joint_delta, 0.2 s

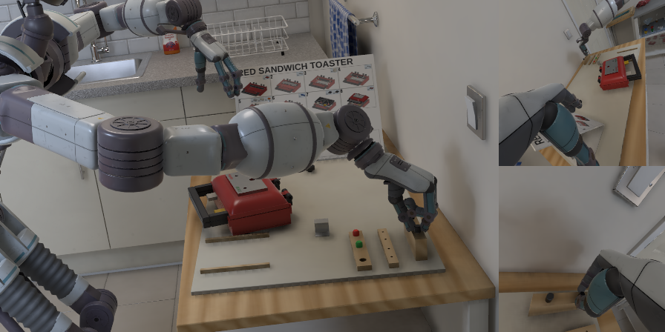R joints 108 46 -89 76 47 -61 75, 954 -366 81, 10 4 -99, 87 -50 7, 0, tips 21 43 152, 24 70 155, 9 54 89. L joints 112 91 -78 135 93 -58 3, 511 316 239, 0 0 -100, -74 67 0, 115, tips 22 10 153, 30 -125 155, 6 -126 155. Torso joints 435. Base. Camera 703 -1709 754, -6 93 -35, 99 2 -11

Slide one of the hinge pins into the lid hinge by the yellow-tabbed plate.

R507503506505506490493501t503514496i503485495m500500497 Lt500500500i500500500m500500500 B500500500
